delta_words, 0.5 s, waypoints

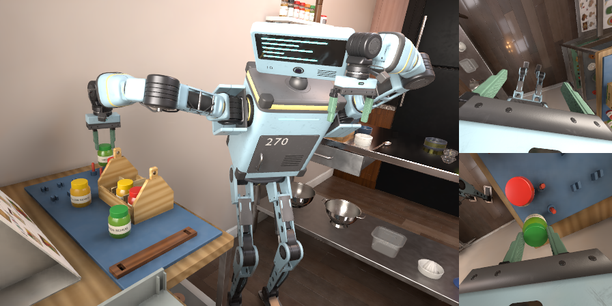R -438 415 1093, 0 100 0, -84 0 -55, 45. L 376 197 910, 0 100 0, -96 0 -26, 110. Base. Camera 529, 3 35 94, 100 -8 0

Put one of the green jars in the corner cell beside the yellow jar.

R right 25 up 96 near 48 tipaway 0 close 10 L right 0 B500500500
